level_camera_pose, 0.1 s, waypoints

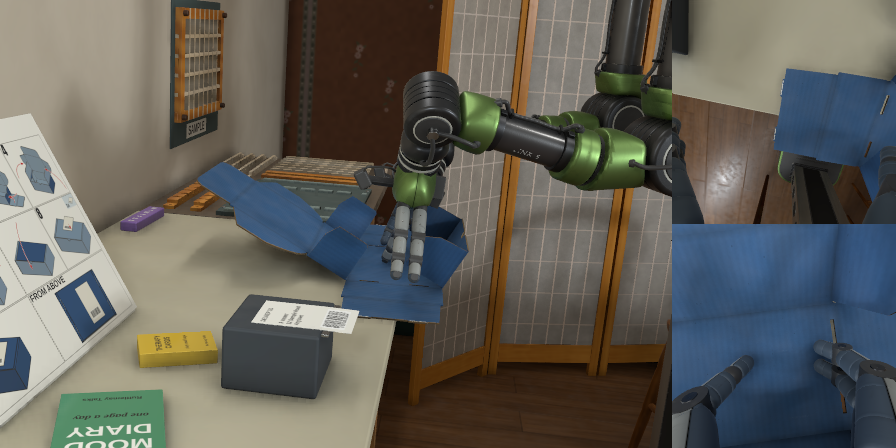R 120 387 1414, -34 94 9, 14 -4 99, 65, tips 0 -42 146, 12 40 147, -12 40 146. L 111 328 1106, -9 99 -4, 4 5 100, 126, tips 0 103 127, 12 -103 129, -12 -103 129. Base. Camera 1209, 1 24 97, 100 -6 0
R530597603466594509514496599065t500500500i500500500m500500500 L528582526491599496504505600126t500500500i500500500m500500500 B500500500

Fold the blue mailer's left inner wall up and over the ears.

R531600604467594510514494599081t500489501m500507502 L532586509491599494505507600126m500500501
